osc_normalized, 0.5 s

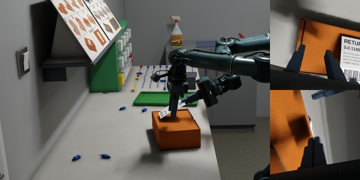R 557 166 143, 93 10 -35, 34 4 94, 0. L 609 278 145, 14 -7 -99, 11 -99 8, 40. Base. Camera 655 1799 667, 6 -96 -28, -100 -4 -6

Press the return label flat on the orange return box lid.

[-0.082, -0.008, -0.238, 0.000, 0.000, 0.000, 1.00, 0.184, -0.494, -0.106, 0.093, 0.039, 0.004, 0.27, 0.000, 0.000, 0.000]
